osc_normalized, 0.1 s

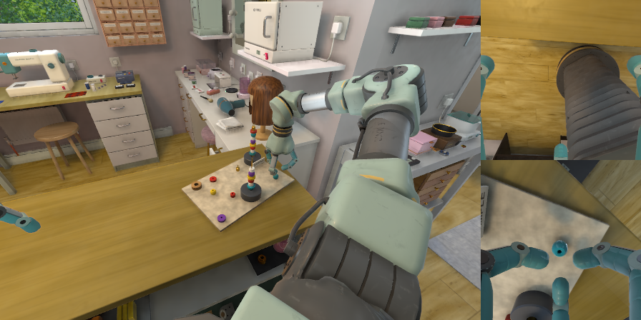R 297 -657 51, 0 0 -100, -91 42 0, 28, tips 0 -22 133, 19 11 133, -19 11 133. L 452 8 263, 0 0 -100, 0 -100 0, 142, tips 0 82 147, 71 -41 147, -71 -41 147. Head -57 36. Camera 73 -76 535, 44 -68 -59, -83 -55 0

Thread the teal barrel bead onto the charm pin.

[0.003, 0.000, -0.067, 0.000, 0.000, 0.000, 0.60, 0.000, 0.000, 0.000, 0.000, 0.000, 0.000, 0.000, 0.000, 0.000, 0.000, 0.000, 0.000, 0.000, 0.000, 0.000, -1.00, 0.000, 0.000, 0.000, 0.000, 0.000, 0.000, 0.000, 0.000, 0.000, 0.000, 0.000]
